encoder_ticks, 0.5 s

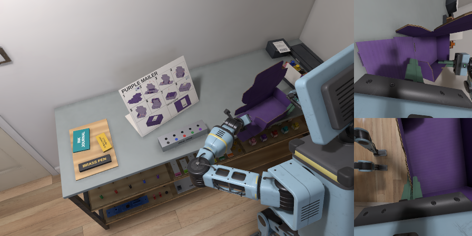R joints 90 45 -64 102 82 -82 -52, 509 -178 39, -1 33 -94, 98 21 6, 3. L joints 94 48 -82 109 74 -32 54, 541 80 52, 35 -71 -61, -22 -70 68, 0. Torso joints 355. Base. Camera -79 693 1184, 56 -19 -81, -37 -93 -4
3072,2559,1316,3212,2985,1111,1462,3,3122,2591,1110,3283,2885,1682,2664,0,355,0,0,2048

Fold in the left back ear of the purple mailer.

3066,2558,1312,3207,2981,1115,1459,0,3128,2567,1150,3081,3121,1689,2406,0,355,0,0,2048
